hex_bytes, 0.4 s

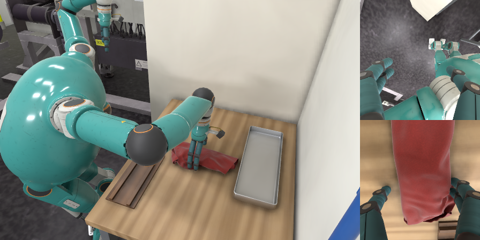R 76 686 709, 0 100 0, -37 0 -93, 118, tips 0 -68 146, 12 67 147, -12 67 147. L -344 482 1230, -9 99 -3, 25 -1 -97, 106, tips 0 62 145, 12 -61 146, -12 -61 146. Base. Camera 1583, 1 60 80, 100 -1 0

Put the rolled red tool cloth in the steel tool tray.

8008008008008008004898008B180280073080280073E80180080080080080080026F800800800800800800800800800800800800
